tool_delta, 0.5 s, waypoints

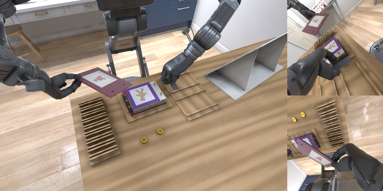R -225 366 359, 50 34 80, -18 94 -29, 0, tips 14 39 124, 22 53 125, 6 53 126, -10 43 56, -22 42 51. L 117 486 471, -2 100 -1, 93 2 36, 20, tips 15 -27 125, 23 -62 125, 6 -62 125, -10 -40 59, -20 -38 54. Base. Camera 556, 0 79 62, 100 0 0

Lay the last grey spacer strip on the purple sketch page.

R500501499500500500501t500524489i498488495m499489494r500500500l501499501 L492467499500500496485t501489498i499505499m501505498r499499500l500499501 B500500500
